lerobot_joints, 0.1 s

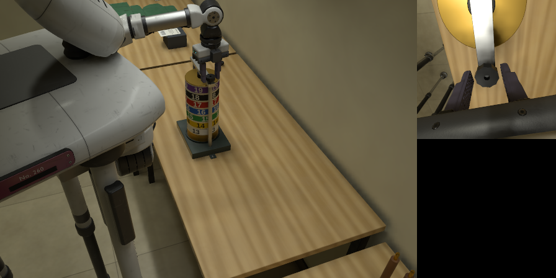R joints -79 113 77 104 65 97 -107, 660 174 342, 0 1 -100, 98 -21 -1, 42. Torso joints 666. Base. Camera -82 -696 1034, 49 58 -65, 76 -64 0
{"j1.pos": -79.4, "j2.pos": 112.5, "j3.pos": 76.9, "j4.pos": 104.4, "j5.pos": 65.0, "j6.pos": 96.5, "j7.pos": -107.0, "grip.pos": 38, "t1.pos": 665.6, "forward.pos": 0.0, "left.pos": 0.0, "turn_left.pos": 0.0}

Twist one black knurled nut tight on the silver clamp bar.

{"j1.pos": -79.0, "j2.pos": 110.8, "j3.pos": 75.6, "j4.pos": 104.5, "j5.pos": 66.2, "j6.pos": 98.1, "j7.pos": -103.3, "grip.pos": 2, "t1.pos": 665.5, "forward.pos": 0.0, "left.pos": 0.0, "turn_left.pos": 0.0}
